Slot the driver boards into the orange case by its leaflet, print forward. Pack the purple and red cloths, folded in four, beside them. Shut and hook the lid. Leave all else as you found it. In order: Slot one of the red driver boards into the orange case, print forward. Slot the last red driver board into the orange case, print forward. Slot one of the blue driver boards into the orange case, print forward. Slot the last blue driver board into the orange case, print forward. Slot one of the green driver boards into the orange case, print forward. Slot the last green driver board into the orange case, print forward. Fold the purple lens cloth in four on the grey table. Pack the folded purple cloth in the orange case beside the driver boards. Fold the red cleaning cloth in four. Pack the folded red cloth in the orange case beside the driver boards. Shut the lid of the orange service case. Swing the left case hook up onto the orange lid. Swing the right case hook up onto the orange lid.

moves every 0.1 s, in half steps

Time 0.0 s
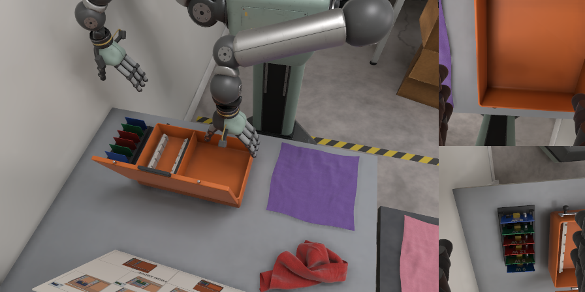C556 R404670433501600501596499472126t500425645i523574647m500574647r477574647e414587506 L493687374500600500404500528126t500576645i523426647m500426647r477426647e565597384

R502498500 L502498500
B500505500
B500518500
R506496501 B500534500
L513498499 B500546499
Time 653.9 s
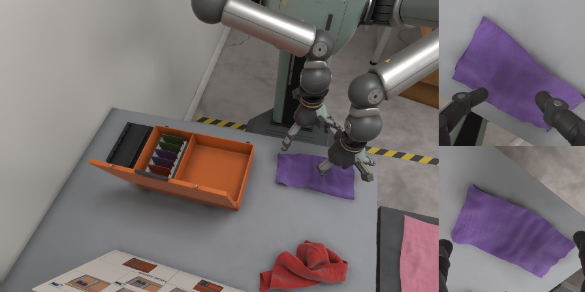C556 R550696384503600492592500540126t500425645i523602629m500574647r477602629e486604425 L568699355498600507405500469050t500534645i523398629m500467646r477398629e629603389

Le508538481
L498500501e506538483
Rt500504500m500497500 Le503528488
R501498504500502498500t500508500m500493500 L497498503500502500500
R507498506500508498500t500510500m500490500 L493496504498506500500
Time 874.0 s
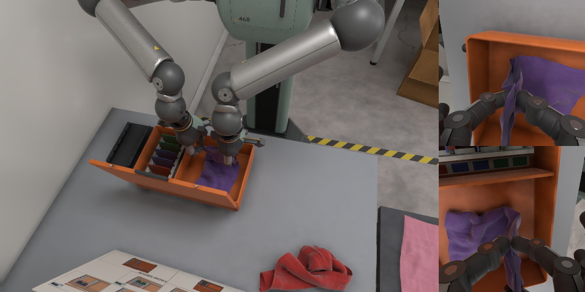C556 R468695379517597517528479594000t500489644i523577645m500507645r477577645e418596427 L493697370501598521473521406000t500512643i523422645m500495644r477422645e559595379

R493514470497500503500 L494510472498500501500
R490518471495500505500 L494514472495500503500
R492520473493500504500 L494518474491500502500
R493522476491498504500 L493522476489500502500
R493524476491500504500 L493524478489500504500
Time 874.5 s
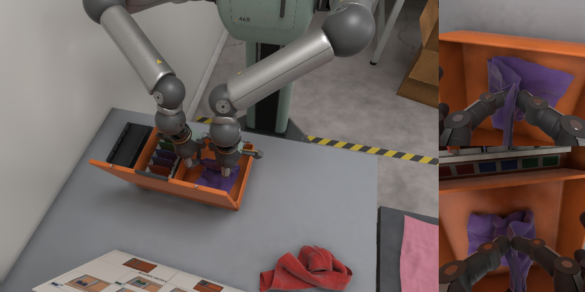C556 R465701371513598512528485595000t500489644i523577645m500507645r477577645e421599423 L491703362499599515472514405000t500512643i523422645m500495644r477422645e555598379

R495526478490500506500 L494524480489500504500
R496524481488500506500 L496520483489500504500
R497522485486500505500 L495518485486500505500
R497520487486500505500 L497518487486500505500
R498518489486500507500 L498518489486500505500e498504500
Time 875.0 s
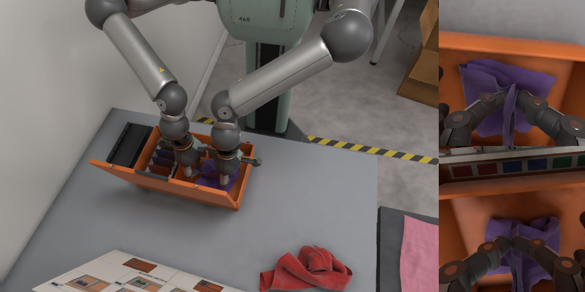C556 R464707366509600501528497596000t500489644i523577645m500507645r477577645e421602422 L489709357496600504472503404000t500512643i523422645m500495644r477422645e555601378

R498520489486500507500 L498520489486500505500
R498522489486500505500 L498518489487500503500
R498520489489500504500e503510495 L500518492489500504500
R498518491491500502500e506510493 L497516493491500504500
R499512494493500503500 L499512496
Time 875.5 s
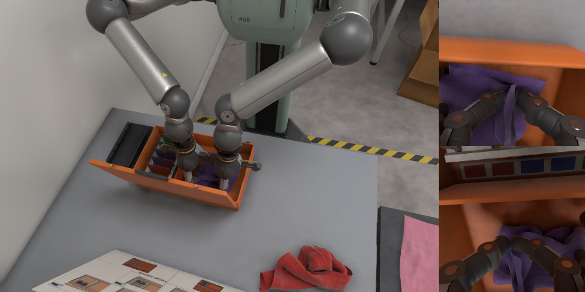C556 R463713362505599491528507596000t500489644i523577645m500507645r477577645e421604422 L488714354493600494472492404000t500512643i523422645m500495644r477422645e555602378

R499508498 L500506498496500501500
L502502499
R501500502498500500500
hold
L501498502
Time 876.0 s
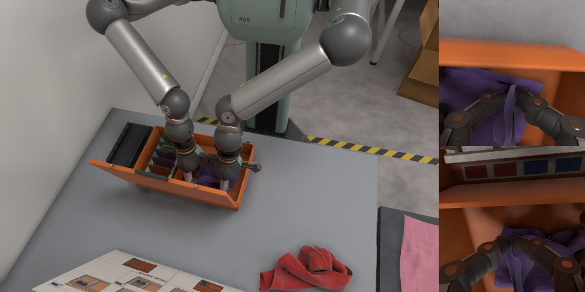C556 R463714362504599489528509596000t500489644i523577645m500507645r477577645e421605422 L488715354492599493472491404000t500512643i523422645m500495644r477422645e555603378

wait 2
Rt500507497i500503499m500491496r500503499 Lt500484493i500498499m500522487r500498499
Rt500502499i500512494m500498499r500512494 Lt500492497i500489494m500510495r500488494
Rt500496500i500518489m500506501r500518490 Lt500502501i500482489m500495501r500482489
Rt500494501i500516490m500509502 Lt500505501m500490502r500482488
Rt500493501i500513491m500509502r500513491 Lt500506501i500487491m500489502r500485489
Ri500509492m500505501r500510492 Lt500505501i500490492m500492502r500491493
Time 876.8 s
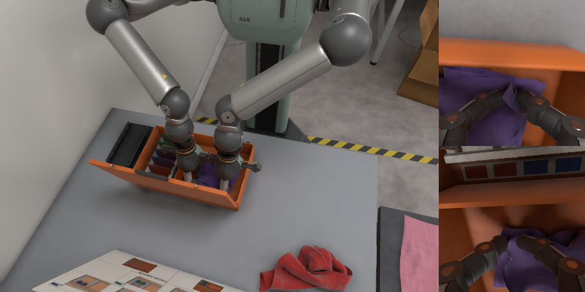C556 R463714362504599489528509596011t500485645i523597634m500514646r477595635e421605422 L488715354492599493472491404010t500515644i523404635m500487646r477403633e555603378

Rt500498500 Lt500502501m500497501r500495496
Ri500504497 Lr500498498
Ri500502498
Ri500504496
Ri500502498
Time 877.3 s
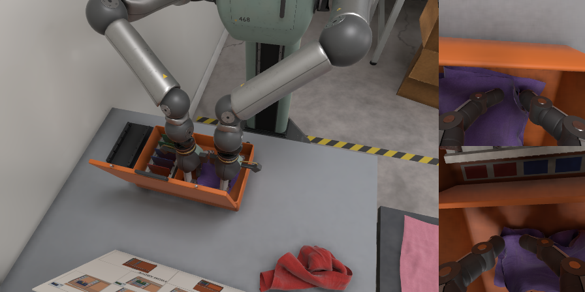C556 R463714362504599489528509596015t500483645i523601630m500515646r477602629e421605422 L488715354492599493472491404016t500517645i523397629m500484647r477398629e555603378

hold
hold
R502496500 L502496500
R502494500498500501500 L500494498498500501500
R500488498491500502500 L499490496493500503500
R501484496489500504500 L499484496489500504500
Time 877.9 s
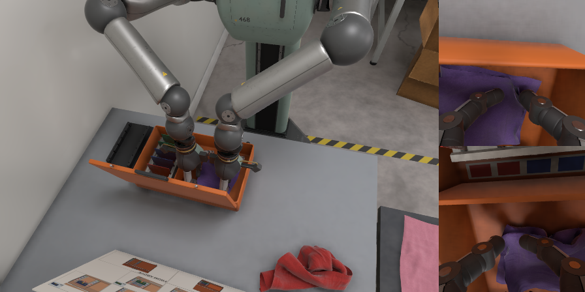C556 R463713361503599485528513595015t500483645i523603629m500515646r477602629e420604422 L488713353491599489472487405016t500517645i523397629m500484647r477398629e556602378

R499476496486500505500 L499476494486500505500
R497468493485500505500 L500470490485500505500
R497462493486500505500 L500462490485500503500
R497456495489500504500 L499456494487500503500
R498454501496500499500 L504456501497500503500
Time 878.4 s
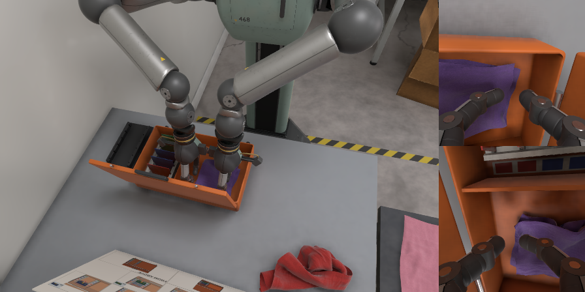C556 R461704360500597474527525593015t500483645i523603629m500515646r477602629e417599426 L487704350488597477473475407016t500517645i523397629m500484647r477398629e558596379

R498456508503500497500 L509456506506502501500
R500456516507500496500e494476515 L513456513510502500500
R499458522508500494500e492476519 L514458518510500500500
R498458524508500494500 L516458518510500502500
R497460524510498494500 L516460518512502503500
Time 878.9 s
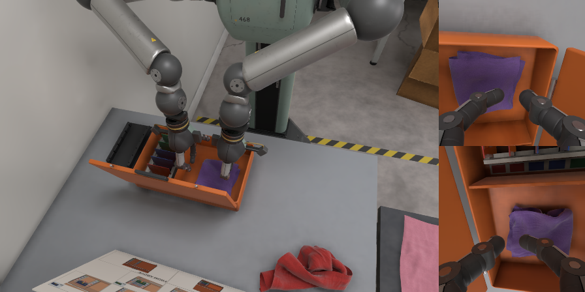C556 R461692364505598480528517594015t500483645i523603629m500515647r477602629e414593431 L491693354486598486472483406016t500517645i523397629m500484647r477398629e565590380

R497460524510498494500 L521460517512500501500
R497462524510500494500 L521462517512500501500e523480505
R495468523510500494500 L521468515510500500500
R493472521508500494500 L520472513510500502500
R496480516 L514480509
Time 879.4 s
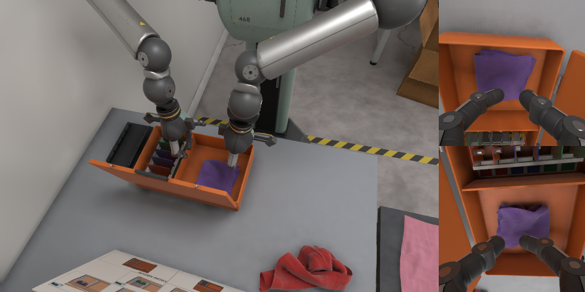C556 R459684370511599488529508595015t500483645i523603629m500515646r477602629e411589437 L495684358484599496472492404016t500517645i523397629m500484647r477398629e573585381

R500488510502500499500 L509488506504500501500
R501494506 L505494503
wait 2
R502498500
hold
B499507500
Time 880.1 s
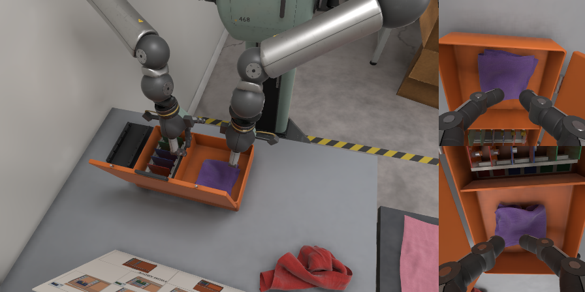C556 R459683371511599489528507596015t500483645i523603629m500515647r477602629e410589438 L496683358484599497472493404016t500517645i523397629m500484647r477398629e575584381

B496518500
L506498501 B493532500
B490543500
B488552500
B487558500
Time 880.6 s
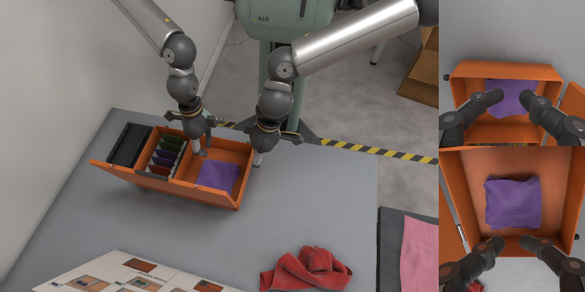C556 R478683370511599489528507596015t500483645i523603629m500515647r477602629e429589436 L515683357484599497472493404016t500517645i523397629m500484647r477398629e594584379

B486560500
B486560500
B487557500
B489551500
B490543500
